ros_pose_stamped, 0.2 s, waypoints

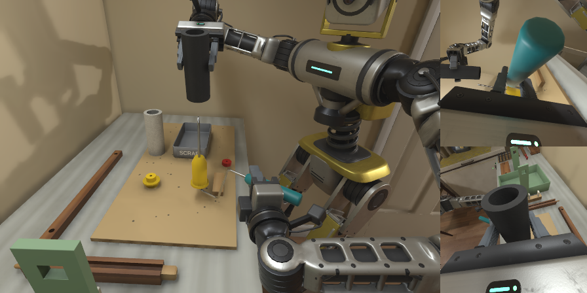R 448 -34 351, 39 76 -51, 89 -46 0, 57. L 376 134 141, -34 -94 1, -1 -1 -100, 25. Base. Camera 622 490 448, -37 -80 -48, -92 40 4
right_pose: {position: {x: 0.4485, y: -0.0338, z: 0.3509}, orientation: {x: -0.743, y: -0.451, z: -0.422, w: 0.258}}
right_gripper: {position: 0.0573}
left_pose: {position: {x: 0.3761, y: 0.1340, z: 0.1412}, orientation: {x: -0.121, y: -0.694, z: 0.699, w: 0.126}}
left_gripper: {position: 0.0253}
base: {forward: 0.0000, left: 0.0000, turn_left: 0.000}

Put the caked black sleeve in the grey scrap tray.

right_pose: {position: {x: 0.4383, y: -0.0729, z: 0.3495}, orientation: {x: -0.773, y: -0.473, z: -0.359, w: 0.223}}
right_gripper: {position: 0.0513}
left_pose: {position: {x: 0.3758, y: 0.1340, z: 0.1414}, orientation: {x: -0.122, y: -0.692, z: 0.700, w: 0.124}}
left_gripper: {position: 0.0003}
base: {forward: -0.0002, left: 0.0000, turn_left: 0.000}
